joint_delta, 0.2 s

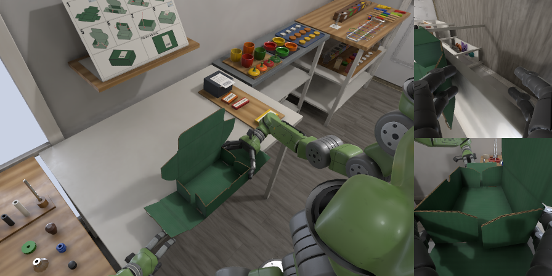R joints 20 5 42 27 118 -131 27, 505 -107 845, 0 97 -26, 100 0 0, 126, tips 19 -90 135, 18 81 141, -18 81 141, -18 -90 136. L joints 43 -6 49 44 101 -140 -67, 445 303 803, 21 -74 -63, 0 65 -76, 88, tips 18 56 147, 18 -48 147, -18 -49 147, -18 51 147. Torso joints 693. Base. Camera 114 461 1703, 47 -50 -72, -71 -71 3

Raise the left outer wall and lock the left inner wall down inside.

R499503495499497501496500t500508504i500486505m500477507r500521510 L481435578544518472567484t500492500i500510500m500511500r500489500 B500500500
